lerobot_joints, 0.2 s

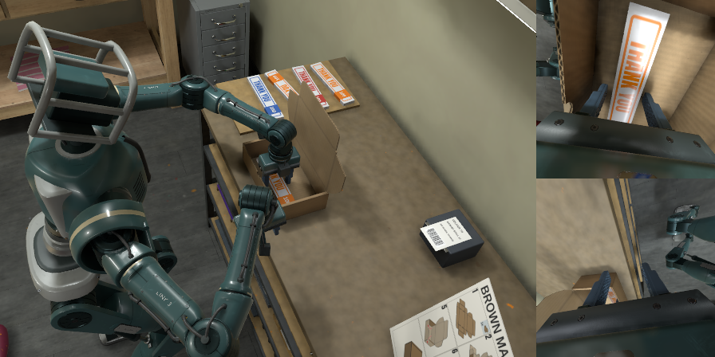R joints 91 70 -73 126 98 -90 -33, 384 -241 970, 18 18 -97, -98 1 -18, 55. L joints 80 7 -81 66 78 -93 -31, 528 2 836, -1 1 -100, 100 1 -1, 61. Torso joints 309. Base. Camera 89 -892 2039, 27 58 -77, 93 -36 5
{"right_j1.pos": 91.3, "right_j2.pos": 69.7, "right_j3.pos": -73.0, "right_j4.pos": 126.0, "right_j5.pos": 97.9, "right_j6.pos": -90.1, "right_j7.pos": -33.1, "right_grip.pos": 50, "left_j1.pos": 80.0, "left_j2.pos": 6.7, "left_j3.pos": -81.3, "left_j4.pos": 66.3, "left_j5.pos": 77.9, "left_j6.pos": -93.5, "left_j7.pos": -30.9, "left_grip.pos": 56, "t1.pos": 309.2, "forward.pos": 0.0, "left.pos": 0.0, "turn_left.pos": 0.0}

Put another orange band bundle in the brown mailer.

{"right_j1.pos": 91.3, "right_j2.pos": 69.7, "right_j3.pos": -73.0, "right_j4.pos": 126.0, "right_j5.pos": 97.9, "right_j6.pos": -90.0, "right_j7.pos": -33.1, "right_grip.pos": 50, "left_j1.pos": 80.5, "left_j2.pos": 6.8, "left_j3.pos": -81.0, "left_j4.pos": 66.4, "left_j5.pos": 78.2, "left_j6.pos": -94.1, "left_j7.pos": -30.8, "left_grip.pos": 56, "t1.pos": 309.3, "forward.pos": 0.0, "left.pos": 0.0, "turn_left.pos": 0.0}
